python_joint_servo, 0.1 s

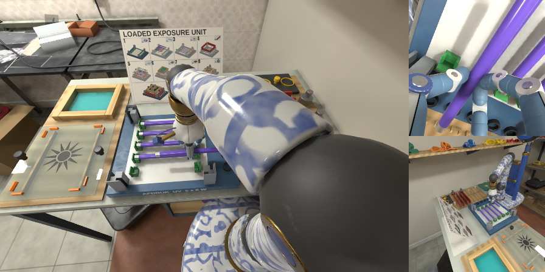R joints 37 -11 61 122 12 65 19, 323 162 98, -2 1 -100, 100 0 -2, 8, tips 0 -18 146, 6 8 142, -5 8 142. Torso joints 364. Base. Head -5 53. Camera 14 145 580, 60 -5 -80, -9 -100 0
arm.servo_j([0.640, -0.200, 1.060, 2.124, 0.207, 1.142, 0.323])
arm.gripper.move(0.008)
arm.move_thumb(0.000, -0.018, 0.146)
arm.move_index(0.006, 0.008, 0.142)
arm.move_middle(-0.005, 0.008, 0.142)
torso.move(0.364)
base.move(0.000, 0.000, 0.000)
head.move(-0.086, 0.926)

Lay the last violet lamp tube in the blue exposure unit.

arm.servo_j([0.660, -0.177, 1.228, 2.081, 0.213, 1.141, 0.473])
arm.gripper.move(0.010)
arm.move_thumb(0.000, 0.008, 0.131)
arm.move_index(-0.013, -0.007, 0.126)
arm.move_middle(0.014, -0.008, 0.124)
head.move(-0.088, 0.926)
